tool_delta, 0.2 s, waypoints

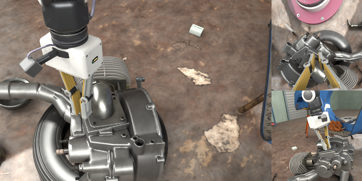R -65 522 340, 8 98 -18, -87 16 46, 13. Camera 871, 8 79 60, 99 -10 0

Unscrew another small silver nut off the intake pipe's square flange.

R517470503498503450495
